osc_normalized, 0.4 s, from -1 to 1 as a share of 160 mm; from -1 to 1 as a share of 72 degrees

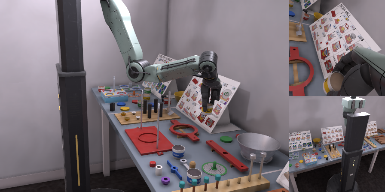R 475 -294 177, -1 -1 -100, 73 68 -1, 44, tips 20 24 149, 31 86 150, 8 87 150, -14 51 68. Base. Camera -229 -1366 600, 33 90 -29, 94 -33 2

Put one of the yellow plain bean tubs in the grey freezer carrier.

[0.294, 0.497, 0.004, 0.003, 0.002, -0.036, 0.50, 0.000, 0.000, 0.000, 0.000, 0.000, 0.000, 0.000, 0.000, 0.000, 0.000, 0.000, 0.000, 0.000, 0.000, 0.000]
